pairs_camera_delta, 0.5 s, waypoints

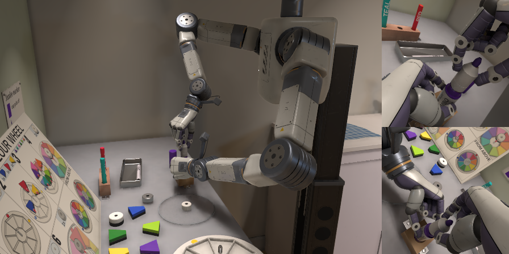R -25 71 1185, 1 96 29, -71 21 -67, 11, tips 16 29 124, 15 66 125, 6 45 63, -10 43 56, -22 42 51. L -23 140 1204, 13 15 98, 99 4 -14, 11, tips 15 -30 123, 15 -68 125, 7 -45 63, -11 -43 56, -22 -42 51. Camera 568, 0 -95 -30

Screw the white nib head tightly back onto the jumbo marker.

R: position x=+0 y=+0 z=+3 rotation rx=+0.7 ry=+60.8 rz=+18.8 grip=-11 thumb thumb_x=+1 thumb_y=+17 thumb_z=-5 index index_x=+3 index_y=-17 index_z=-5 middle middle_x=+0 middle_y=-1 middle_z=+0 ring ring_x=+0 ring_y=+0 ring_z=-1 little little_x=+0 little_y=+0 little_z=+0 | L: position x=+0 y=+0 z=+0 rotation rx=+0.1 ry=-0.1 rz=+0.1 grip=-11 thumb thumb_x=+4 thumb_y=-37 thumb_z=-18 index index_x=+9 index_y=+45 index_z=-24 middle middle_x=+0 middle_y=+1 middle_z=+0 ring ring_x=+0 ring_y=+0 ring_z=+0 little little_x=+0 little_y=+0 little_z=+0
